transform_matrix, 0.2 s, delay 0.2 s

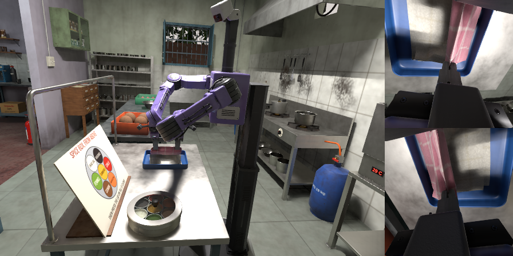R 432 -16 93, -1 -24 -97, -16 96 -24, 2. L 303 -35 93, 8 -22 -97, 16 -96 23, 3. Base. Camera 187 1157 573, 2 -96 -28, -100 -4 6
right matrix: -0.987 -0.158 -0.005 0.432 -0.152 0.959 -0.239 -0.016 0.043 -0.235 -0.971 0.093; gripper: 0.002
left matrix: 0.984 0.156 0.080 0.303 0.170 -0.962 -0.215 -0.035 0.043 0.225 -0.973 0.093; gripper: 0.003
base: 0.000 0.000 0.000

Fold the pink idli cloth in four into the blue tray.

right matrix: -0.988 -0.157 0.011 0.429 -0.153 0.947 -0.283 0.009 0.034 -0.281 -0.959 0.075; gripper: 0.003
left matrix: 0.984 0.154 0.086 0.298 0.171 -0.949 -0.263 -0.010 0.041 0.274 -0.961 0.075
